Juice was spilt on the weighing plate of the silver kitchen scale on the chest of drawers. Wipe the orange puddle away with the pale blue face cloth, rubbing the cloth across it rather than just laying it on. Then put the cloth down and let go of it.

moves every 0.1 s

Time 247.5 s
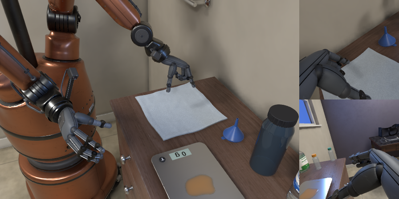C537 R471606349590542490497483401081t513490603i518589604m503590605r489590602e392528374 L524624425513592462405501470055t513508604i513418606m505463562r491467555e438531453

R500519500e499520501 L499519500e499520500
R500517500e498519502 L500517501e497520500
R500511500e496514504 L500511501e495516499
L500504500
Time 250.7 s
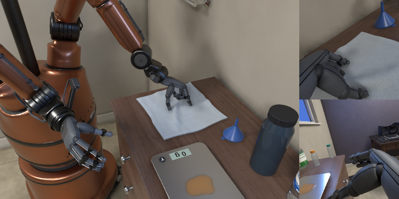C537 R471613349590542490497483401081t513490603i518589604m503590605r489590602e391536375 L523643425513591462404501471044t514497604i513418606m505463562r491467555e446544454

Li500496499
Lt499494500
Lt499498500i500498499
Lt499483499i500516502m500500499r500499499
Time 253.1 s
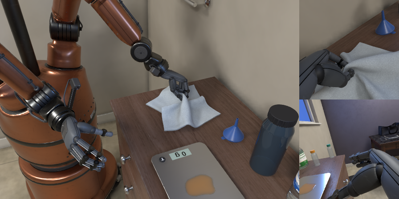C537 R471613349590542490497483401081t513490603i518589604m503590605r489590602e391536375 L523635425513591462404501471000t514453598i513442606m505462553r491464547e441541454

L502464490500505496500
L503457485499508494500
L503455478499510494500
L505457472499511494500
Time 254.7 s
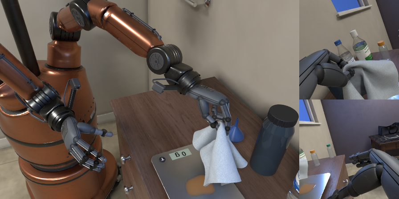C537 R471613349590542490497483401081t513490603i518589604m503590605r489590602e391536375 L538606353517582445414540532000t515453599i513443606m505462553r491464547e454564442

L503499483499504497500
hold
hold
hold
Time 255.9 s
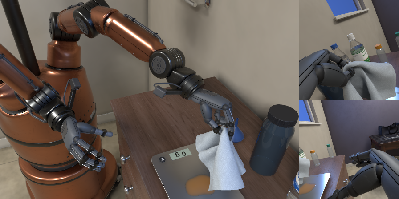C537 R471613349590542490497483401081t513490603i518589604m503590605r489590602e391536375 L538605351517581444416541534000t515453599i513443606m505462553r491464547e456569440

hold
hold
hold
hold
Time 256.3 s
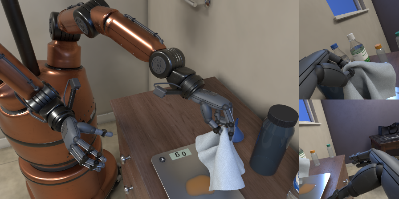C537 R471613349590542490497483401081t513490603i518589604m503590605r489590602e391536375 L538605351517581444416541534000t515453599i513443606m505462553r491464547e456569440

hold
hold
hold
hold
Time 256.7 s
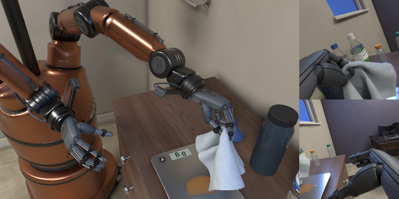C537 R471613349590542490497483401081t513490603i518589604m503590605r489590602e391536375 L538605351517581444416541534000t515453599i513443606m505462553r491464547e456569440

hold
hold
L500511500
L500524500
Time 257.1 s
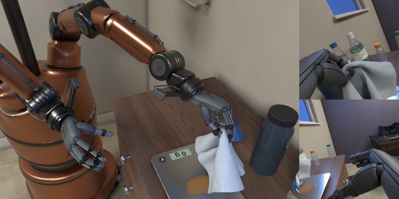C537 R471613349590542490497483401081t513490603i518589604m503590605r489590602e391536375 L538609351517581444416541534000t515453599i513443606m505462553r491464547e456570440

L500536500
L500541500
L499542500
L499540500
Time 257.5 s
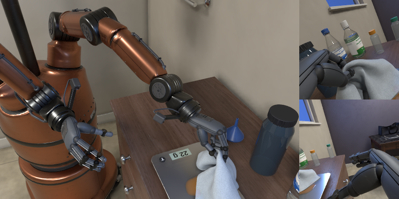C537 R471613349590542490497483401081t513490603i518589604m503590605r489590602e391536375 L538626351517581444415541534000t515453599i513443606m505462553r491464547e459576440

L500532500
L500524500
L500520500
L499518499
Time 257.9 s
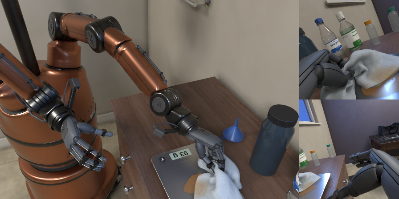C537 R471613349590542490497483401081t513490603i518589604m503590605r489590602e391536375 L538637350518581444416542534000t515453599i513442606m505462553r491464547e462583440

L498511493
L495505486
L486504478
L476503474
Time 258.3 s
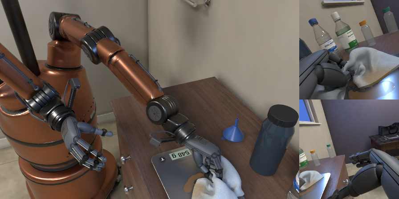C537 R471613349590542490497483401081t513490603i518589604m503590605r489590602e391536375 L535638344518581444416542534000t515453598i513442606m505462553r491464547e458590435

L469502476
L468501481
L472502489
L479502498
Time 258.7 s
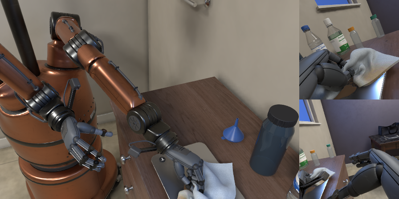C537 R471613349590542490497483401081t513490603i518589604m503590605r489590602e391536375 L522638337518581444416542534000t515453598i513442606m505462553r491464547e447590428

L490502509
L500502516
L512502522
L522502525
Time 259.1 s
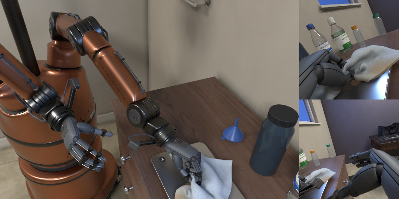C537 R471613349590542490497483401081t513490603i518589604m503590605r489590602e391536375 L524638344518581444416542534000t515453598i513442606m505462553r491464547e450581432

L528502523
L531502519
L528502511
L522502503
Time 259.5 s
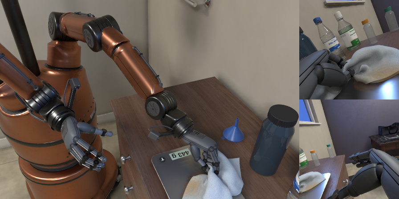C537 R471613349590542490497483401081t513490603i518589604m503590605r489590602e391536375 L536638350518581444416542534000t515453598i513442606m505462553r491464547e460581439

L512502492
L501502483
L486501477
L474501475
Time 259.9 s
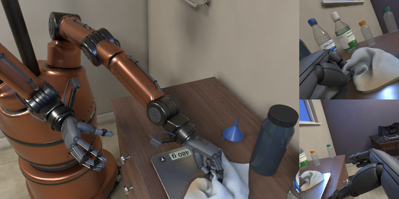C537 R471613349590542490497483401081t513490603i518589604m503590605r489590602e391536375 L535638343517581444416542534000t515453598i513442606m505462553r491464547e458591435

L469501477
L469501480
L473501490
L478502500
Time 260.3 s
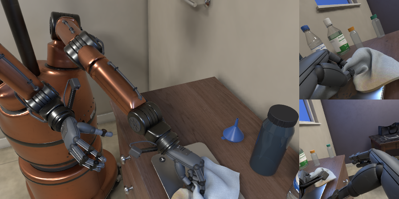C537 R471613349590542490497483401081t513490603i518589604m503590605r489590602e391536375 L523638337518581444416542534000t515453598i513442606m505462553r491464547e447591429

L488502510
L499502516
L512502522
L522502525
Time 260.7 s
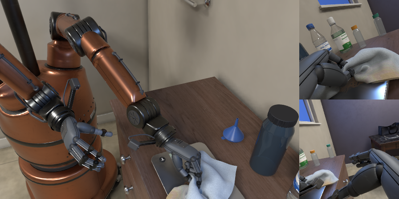C537 R471613349590542490497483401081t513490603i518589604m503590605r489590602e391536375 L524638344518581444416542534000t515453598i513442606m505462553r491464547e449581431

L529502524
L531502520
L527502511
L522502504
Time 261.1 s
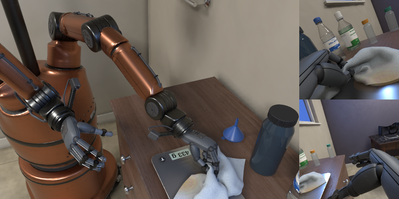C537 R471613349590542490497483401081t513490603i518589604m503590605r489590602e391536375 L536638350518581444416542534000t515453598i513442606m505462553r491464547e460581438

L512502501
hold
hold
hold
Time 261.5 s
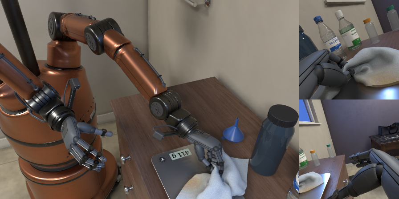C537 R471613349590542490497483401081t513490603i518589604m503590605r489590602e391536375 L538638351518581444416542534000t515453598i513442606m505462553r491464547e461584439

L500489505501499501500
L499475509501498502500
L498460514500497502500
L496453518500496502500
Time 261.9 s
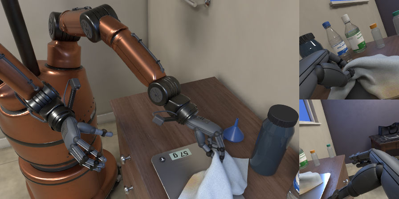C537 R471613349590542490497483401081t513490603i518589604m503590605r489590602e391536375 L537626355518581445414540531000t515453599i513442606m505462553r491464547e459574441

L495452524501496502500
L494456530501495502500
L493465538501492503500
L492474545502489505500
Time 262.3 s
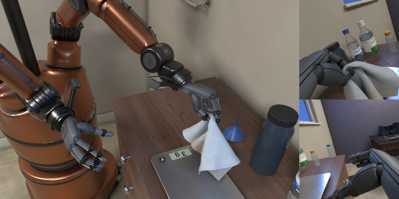C537 R471613349590542490497483401081t513490603i518589604m503590605r489590602e391536375 L534609369519583448409535523000t514453599i513442606m505462553r491464547e451554447

L491485549502488506500
L490493551502487506500
L490498553502487506500
L490500552502488506500
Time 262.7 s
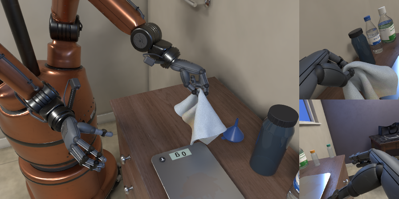C537 R471613349590542490497483401081t513490603i518589604m503590605r489590602e391536375 L530607392521586453404527506000t514453599i513442606m505462553r491464547e439541452

L491504552502487506500
L491509549502486507500
L491518546502488506500
L492528540502491504500
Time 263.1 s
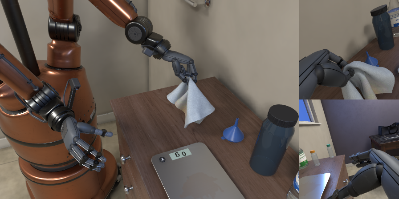C537 R471613349590542490497483401081t513490603i518589604m503590605r489590602e391536375 L526613413521589459402518489000t514453599i513442606m505462553r491464547e432536456

L495537531502492503500
L497542521501493503500
L498538512501495503500
L498531507501497502500
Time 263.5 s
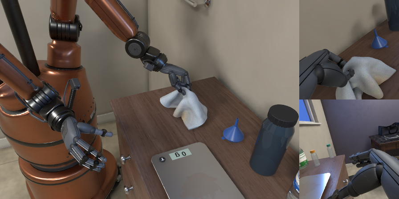C537 R471613349590542490497483401081t513490603i518589604m503590605r489590602e391536375 L524629421521590463403514480000t514453599i513442606m505462553r491464547e437539455

L499525503
L500521501
L500512501
hold
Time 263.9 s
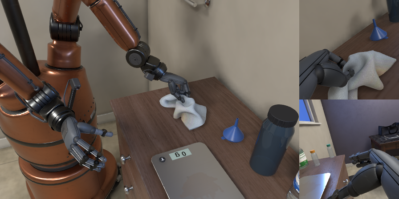C537 R471613349590542490497483401081t513490603i518589604m503590605r489590602e391536375 L524637422521591463403514480000t514453599i513442606m505462553r491464547e442542453

hold
hold
L500500500
Lt503483490i506535483
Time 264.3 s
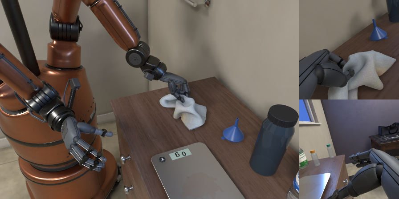C537 R471613349590542490497483401081t513490603i518589604m503590605r489590602e391536375 L524636422521590463403514480000t514453599i513442606m505462553r491464547e442542453

L500498500t500509505i502513498m500501504r500502503
L500497500t499539509i500483502m500502507r500500505
L500497500t499550506i500472499m500500506r500502507
L499491501t499551499i500467497m500500503r500502506
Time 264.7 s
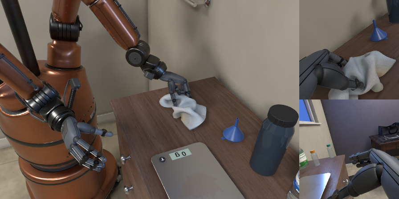C537 R471613349590542490497483401081t513490603i518589604m503590605r489590602e391536375 L524635422521591463403514480034t513490607i513424607m505464559r491465553e441542453

L497481502t500527497i500483497m500499504r500501504
L494470504t500510498i500496499m500500503r500500502
L491461506
L488456509
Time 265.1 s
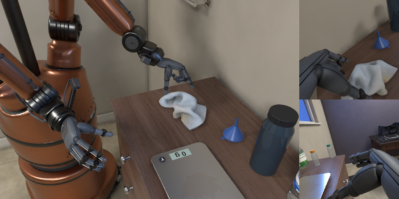C537 R471613349590542490497483401081t513490603i518589604m503590605r489590602e391536375 L521621424521590463403514480056t513508604i513414605m505463562r491466556e433536456

L483456512
L479460515
L476464517
L477469516
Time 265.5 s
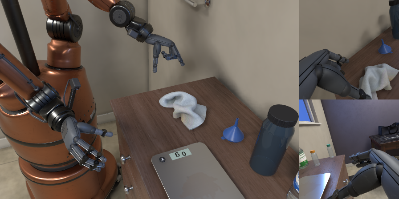C537 R471613349590542490497483401081t513490603i518589604m503590605r489590602e391536375 L512604430521590463403514480056t513507604i513415605m505463562r491466556e416528463

L482477513
L489486508
L495494504
hold
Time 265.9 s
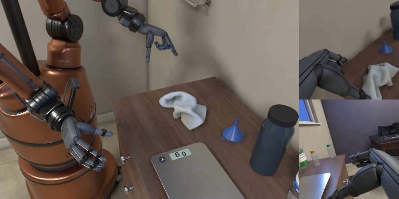C537 R471613349590542490497483401081t513490603i518589604m503590605r489590602e391536375 L508599433521590463403514480056t513507604i513415605m505463562r491466556e408526467

hold
hold
hold
hold
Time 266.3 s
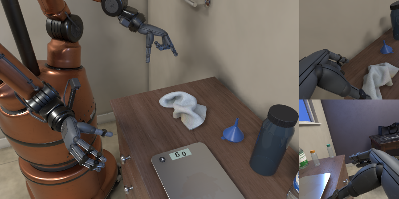C537 R471613349590542490497483401081t513490603i518589604m503590605r489590602e391536375 L508599433521591463403514480056t513507604i513415605m505463562r491466556e408527467

hold
hold
hold
hold
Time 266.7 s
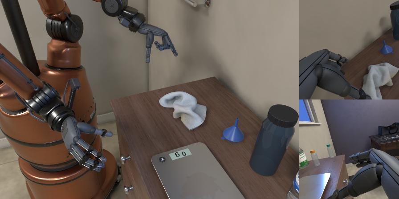C537 R471613349590542490497483401081t513490603i518589604m503590605r489590602e391536375 L508599433521591463403514480056t513507604i513415605m505463562r491466556e408527467

hold
L500500500
hold
hold
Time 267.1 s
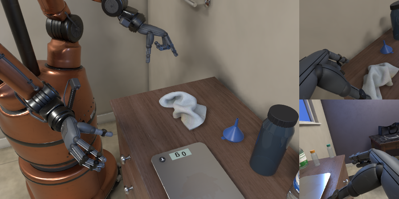C537 R471613349590542490497483401081t513490603i518589604m503590605r489590602e391536375 L508599433521591463403514480056t513507604i513415605m505463562r491466556e408527467

hold
hold
hold
hold
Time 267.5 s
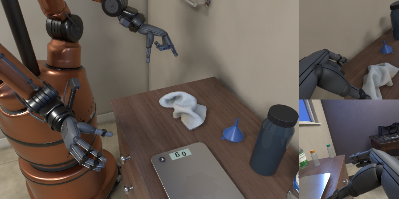C537 R471613349590542490497483401081t513490603i518589604m503590605r489590602e391536375 L508599433521591463403514480056t513507604i513415605m505463562r491466556e408527467

done
